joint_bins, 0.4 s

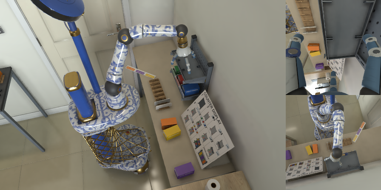R joints -44 30 -68 80 24 79 15, 552 -31 1195, 12 -11 -99, 79 -59 17, 142, tips 0 -87 144, 75 43 144, -75 43 144. Torso joints 577. Base. Camera 56 -964 2217, 12 60 -79, 95 -29 -8

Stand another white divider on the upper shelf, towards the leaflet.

179 109 209 128 90 122 154 255 128 128 128 128 128 128 128 128 128 128 128 128 128
